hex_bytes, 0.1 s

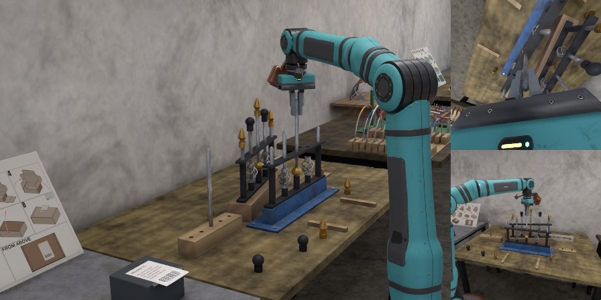R 221 321 1850, 0 100 0, -98 0 -20, 11. Base. Camera 1410, -1 23 97, 100 3 0

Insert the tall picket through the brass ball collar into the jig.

7FC80887D800800800FEE800800800
